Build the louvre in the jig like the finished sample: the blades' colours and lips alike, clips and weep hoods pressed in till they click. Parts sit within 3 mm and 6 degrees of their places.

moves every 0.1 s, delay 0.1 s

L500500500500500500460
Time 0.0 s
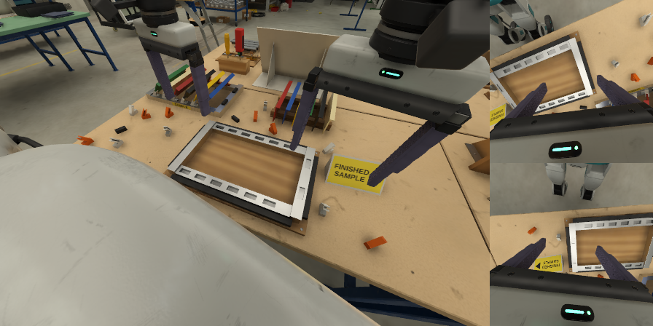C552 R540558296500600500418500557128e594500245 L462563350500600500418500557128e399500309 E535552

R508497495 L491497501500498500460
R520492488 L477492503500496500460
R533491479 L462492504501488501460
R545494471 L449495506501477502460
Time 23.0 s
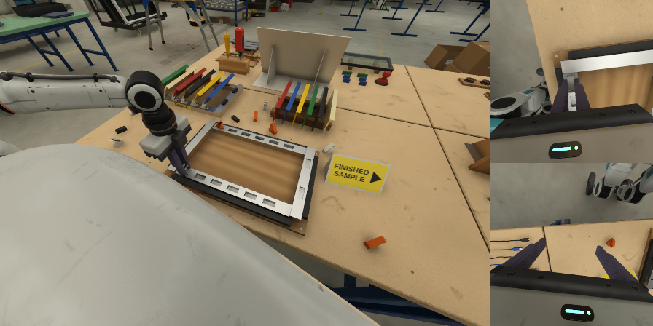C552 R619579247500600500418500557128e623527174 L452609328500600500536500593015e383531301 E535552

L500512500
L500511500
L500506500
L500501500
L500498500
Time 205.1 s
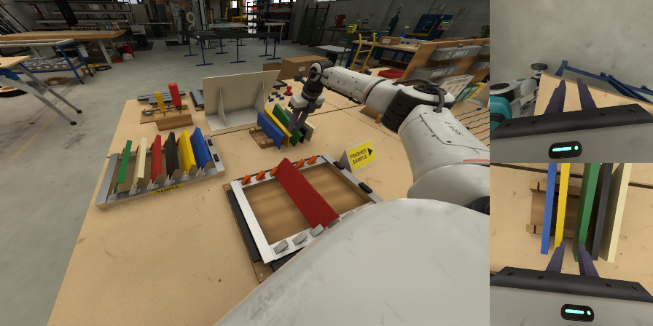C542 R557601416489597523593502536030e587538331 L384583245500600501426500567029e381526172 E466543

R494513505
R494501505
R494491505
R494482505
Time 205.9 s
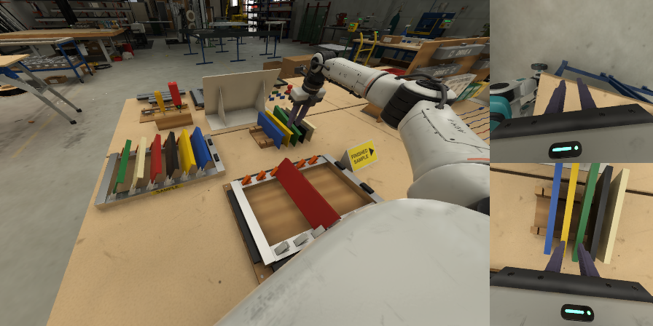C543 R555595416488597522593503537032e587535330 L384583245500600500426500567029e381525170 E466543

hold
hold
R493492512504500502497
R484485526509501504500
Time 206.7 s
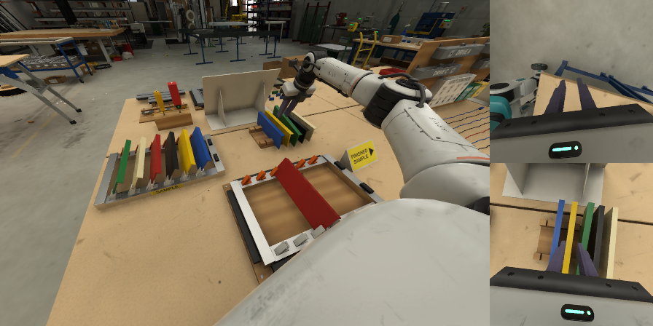C543 R544592433479589541593505536029e579536332 L384583245500600500426500567029e381525170 E466543

R494509510
hold
R501501500501500500500
hold
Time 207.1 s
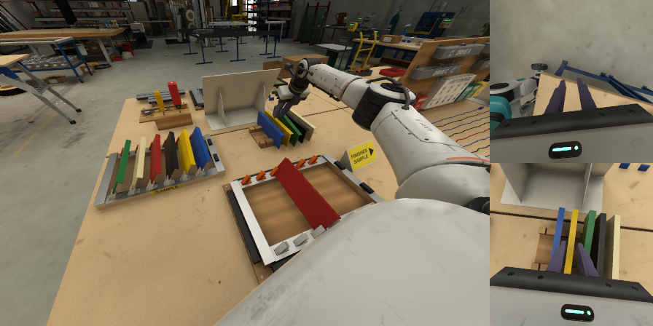C543 R541594437479587545593505535029e574538334 L384583245500600500426500567029e381525170 E466543

hold
hold
hold
R499512500
R498524500
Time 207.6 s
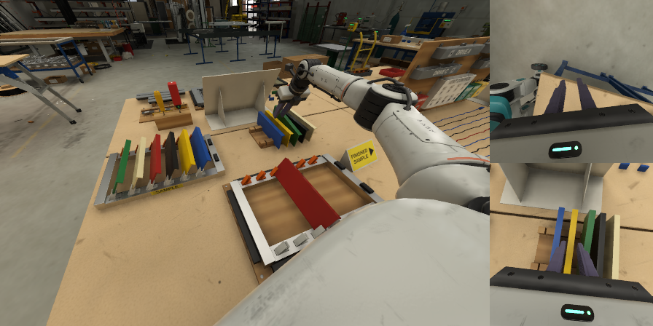C543 R542595437479586546593504535029e575538334 L384583245500600500426500567029e381526170 E466543

R498527500
R499522499
R500512499
R501504500
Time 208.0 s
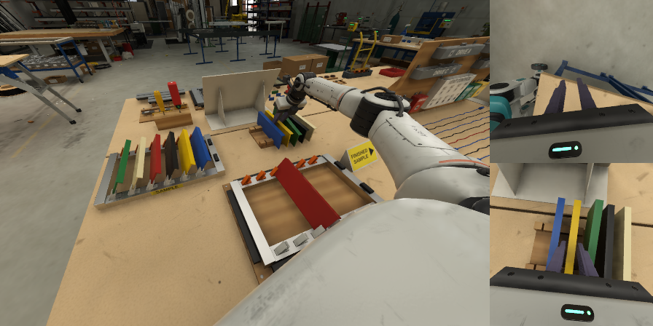C543 R541605437479587545593504535029e575543334 L384583245500600500426500567029e381525170 E466543

hold
R500500500500500500471
hold
hold
R500500500
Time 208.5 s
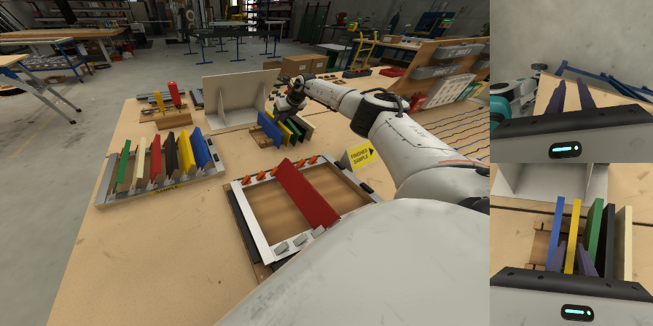C543 R541606437479586545593504535028e575543334 L384583245500600500426500567029e381525170 E466543

hold
hold
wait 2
R501488500
R501475501
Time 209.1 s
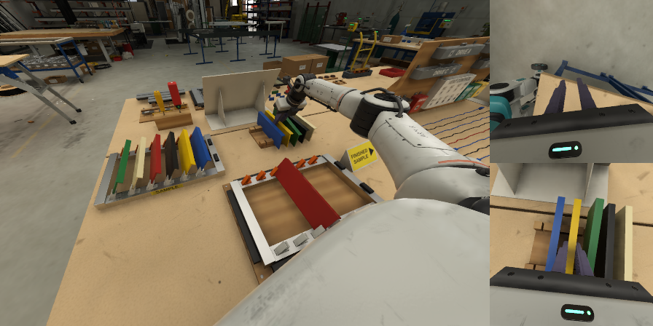C543 R541606437478586545593505535017e575543334 L384583245500600500426500567029e381525170 E466543

R502468501
R503469498
R508473485500500502500
R515478470499500503500
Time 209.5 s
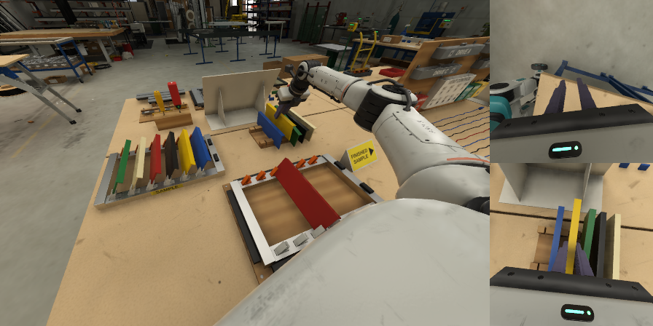C543 R542594437479587545593504535017e576538333 L384583245500600500426500567029e381525170 E466543

R522487455497499506500
R524495446496499510500
R525499442495499512500
R525499441494499512500
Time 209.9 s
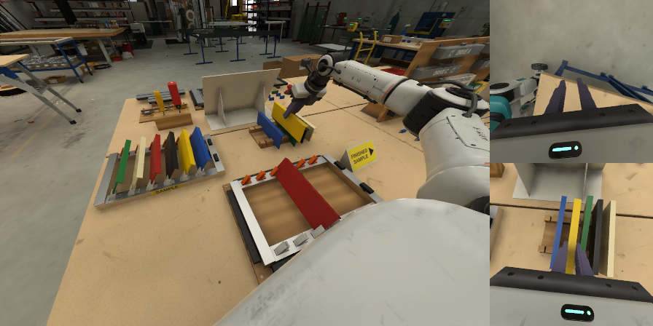C543 R551588419472585544593513535017e600537322 L384583245500600500426500567029e381525170 E466543

R525499442494499511500
R525499442495499511500e539499449
R525499442495499511500e533502446
R525498442495499512500e527504445 Le499502500
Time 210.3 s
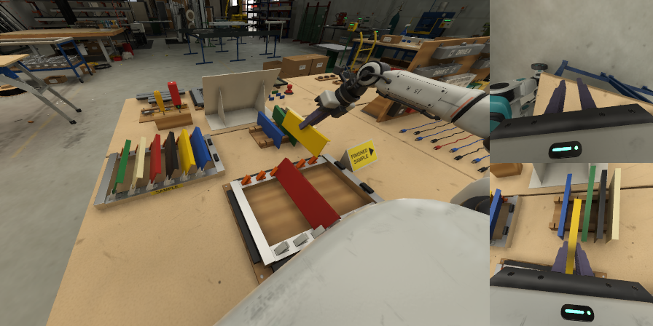C543 R562587394458582537589530534017e620537300 L384583245500600500426500567029e381525170 E466543

R525498442495499512500e522505443
R524499442495499512500e516506444 Le501495498
R525500442495499511500e511508443
R524500444495499510500e506509446
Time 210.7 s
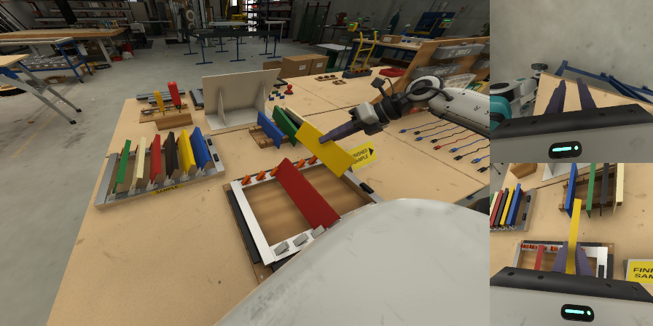C543 R573587369444576532582547532017e630539275 L384583245500600500426500567029e381526170 E466543

R518505450496499507500e502508452
R510510460498499504500e499507462
R500514475e498506477
R493515489
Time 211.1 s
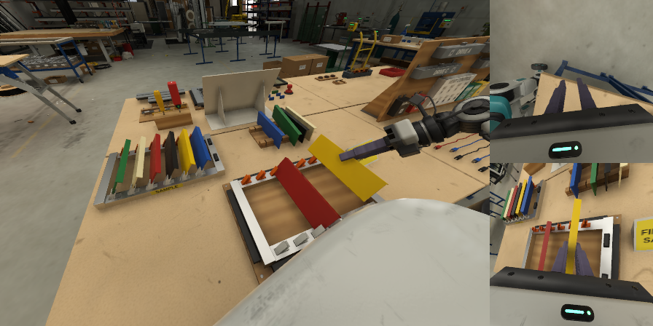C543 R581589348436571529576557531017e632543254 L384582245500600500426500567029e381525170 E466543

R493510497
R498503499
R500500499
hold
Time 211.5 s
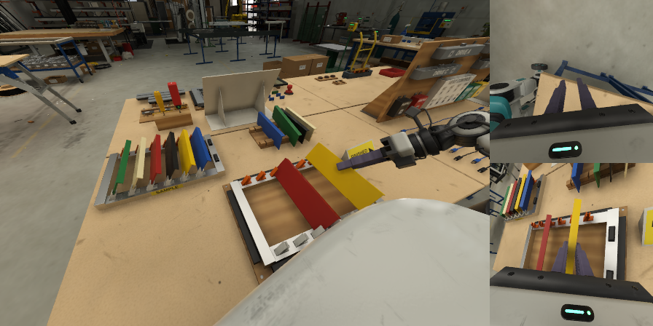C543 R579594345435571528576557531017e631544252 L384583245500600500426500567029e381525170 E466543

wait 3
R498501500498500500500
R497504500497499500500
R496506499
R496506498
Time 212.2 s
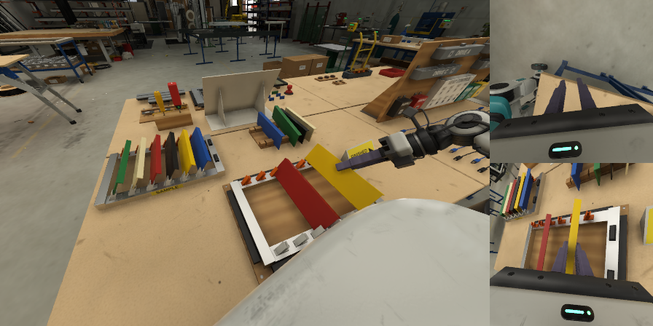C543 R578595345435572526576558530017e631544253 L384583245500600500426500567029e381525170 E466543

R496504498
R497503499
R497503501
R498502502
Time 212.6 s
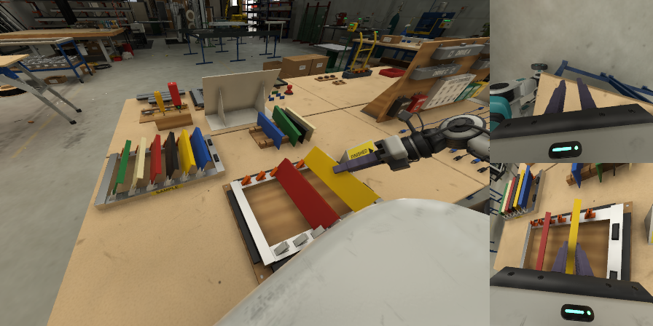C543 R576597344435572526576558530017e631544253 L384583245500600500426500567029e381525170 E466543

R498502500500500501500
R497504498501501501500
R495506497502502501500
R495507496502502501500
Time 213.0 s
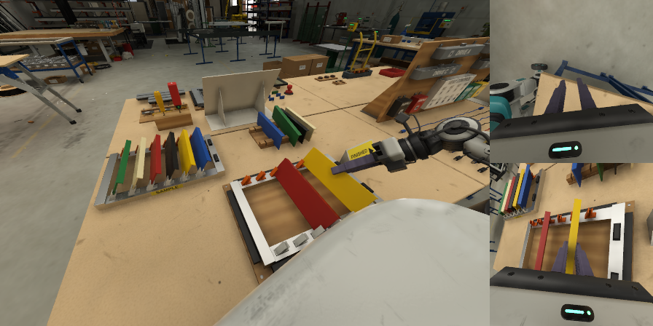C543 R575599344435571526576558530017e631544253 L384583245500600500426500567029e381525170 E466543

R495506497
R496506497
hold
R499501499
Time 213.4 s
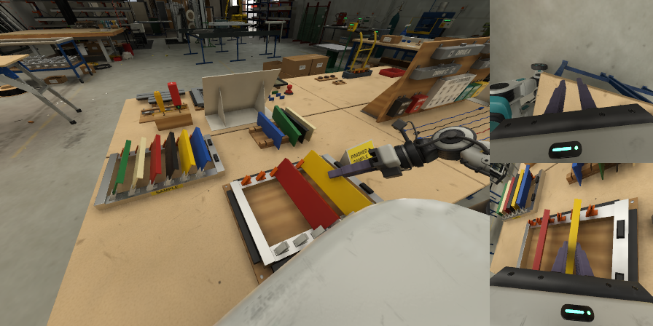C543 R573602343435570528576558530017e631545251 L384583245500600500426500567029e381525170 E466543

hold
hold
R499501499500500500514
hold
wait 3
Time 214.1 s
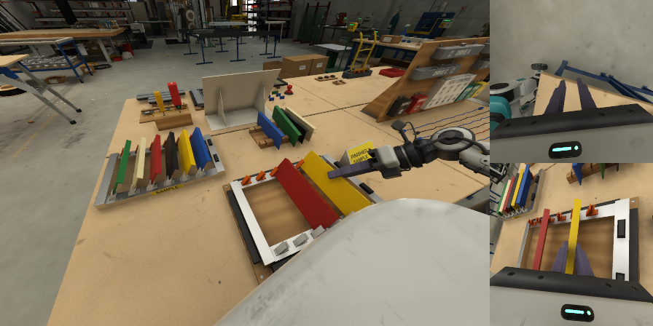C543 R573602343435570528576558530028e631545251 L384583245500600500426500567029e381525170 E466543

hold
hold
hold
R507490503
R513480507
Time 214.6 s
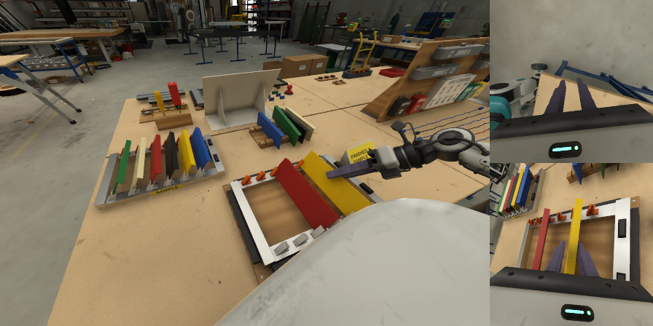C543 R573602343435570528576558530031e631545251 L384583245500600500426500567029e381525170 E466543

R514474512e501499509
R510473519500501499500
R497480535502501496500
R482489549503500493500
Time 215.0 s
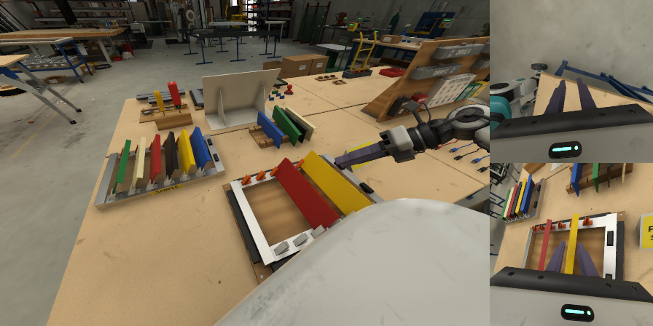C543 R578590350436571529577557530031e632543255 L384583245500600500426500567029e381525170 E466543

R473496555504500491500e496490555
R471500555505501490500e491493556
R470501555505502490500e486494555
R470501555505501490500e481495556
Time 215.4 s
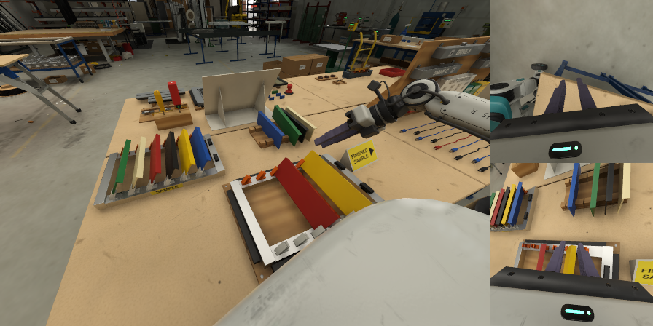C543 R567588373446577533583544533031e630539278 L384583245500600500426500567029e381525170 E466543

R470501555505501489500e475497555
R470501555505501489500
R470501554505501489500
R470501554505501489500
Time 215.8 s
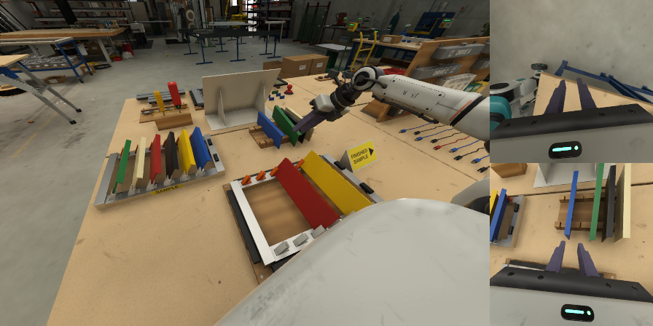C543 R553589397459583538589529534031e619537302 L384583245500600500426500567029e381525170 E466543

R470501555505501489500
R471501555505501489500
R471502553504501490500
R473504549503500493500
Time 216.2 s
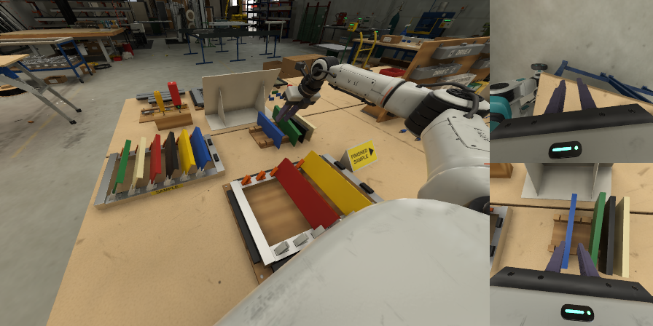C543 R540590421472586542593513535031e597537324 L384583245500600500426500567029e381525170 E466543

R481510534502500496500
R490515519502501497500
R497510509
hold
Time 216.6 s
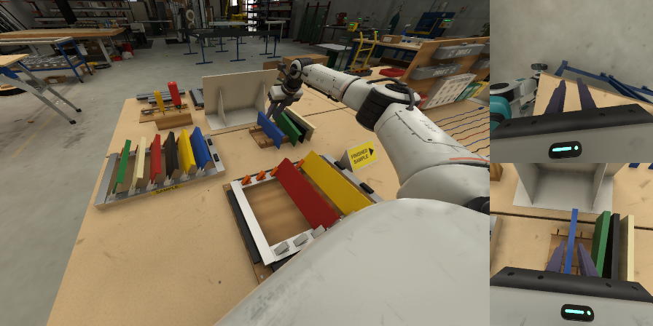C543 R532594433477587544593507535031e576538333 L384583245500600500426500567029e381525170 E466543

R501500501501500500500
R500500500
R500500500
hold
